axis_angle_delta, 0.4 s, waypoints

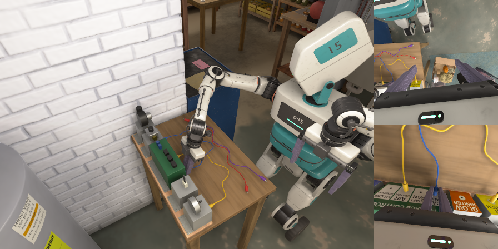R 605 -203 58, 26 -2 -97, 9 100 1, 17. L 391 215 344, 0 0 -100, 0 100 0, 128. Base. Camera 935 356 994, -38 -61 -70, -82 56 -5

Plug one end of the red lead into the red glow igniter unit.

right position: -0.1 0.0 0.0; rotation: 0.01 1.00 -0.03 0.2; gripper: 2.9
left position: 0.0 0.0 0.0
base: 0.0 0.0 0.0
